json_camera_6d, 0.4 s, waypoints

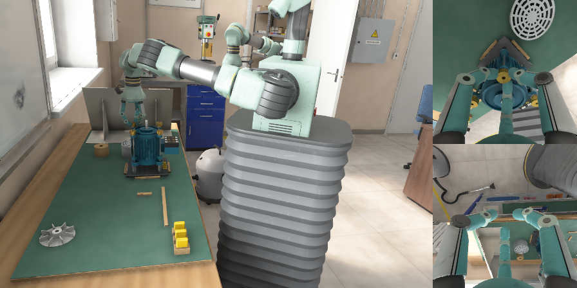R 68 -284 1472, -6 93 35, -36 31 -88, 31, tips 0 -23 147, 20 12 146, -20 12 147. L -330 -87 1226, -6 93 36, 8 -35 93, 16, tips 0 15 145, 13 -12 145, -15 -3 145. Base. Camera 576, 6 -93 -36
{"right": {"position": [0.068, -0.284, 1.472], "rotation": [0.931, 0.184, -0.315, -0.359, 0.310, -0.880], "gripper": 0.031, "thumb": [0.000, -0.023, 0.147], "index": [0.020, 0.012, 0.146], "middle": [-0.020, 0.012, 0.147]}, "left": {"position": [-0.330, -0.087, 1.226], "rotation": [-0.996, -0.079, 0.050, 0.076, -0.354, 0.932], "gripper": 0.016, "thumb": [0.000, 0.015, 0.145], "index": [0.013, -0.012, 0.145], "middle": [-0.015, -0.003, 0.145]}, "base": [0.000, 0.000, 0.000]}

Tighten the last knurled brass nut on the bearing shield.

{"right": {"position": [0.068, -0.284, 1.473], "rotation": [0.931, 0.184, -0.315, -0.359, 0.311, -0.880], "gripper": 0.031, "thumb": [0.000, -0.023, 0.147], "index": [0.020, 0.012, 0.146], "middle": [-0.020, 0.012, 0.147]}, "left": {"position": [-0.330, -0.087, 1.226], "rotation": [-0.997, -0.073, 0.034, 0.058, -0.356, 0.933], "gripper": 0.002, "thumb": [-0.001, -0.002, 0.136], "index": [-0.003, 0.014, 0.129], "middle": [0.014, -0.005, 0.130]}, "base": [0.000, 0.000, 0.000]}
